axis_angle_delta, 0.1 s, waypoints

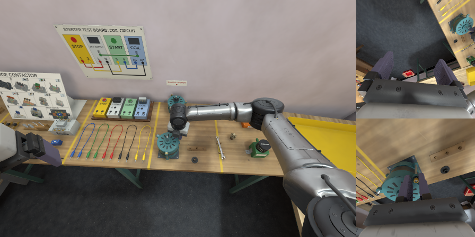R 501 -260 122, 0 0 -100, -80 -60 0, 17. L 448 143 493, 0 0 -100, 0 -100 0, 94. Base. Camera 218 -44 761, 47 -35 -81, -60 -80 0

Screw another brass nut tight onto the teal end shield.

right position: 0.0 0.0 0.1; rotation: 0.00 0.00 1.00 53.4
left position: 0.0 0.0 0.0
base: 0.0 0.0 0.0
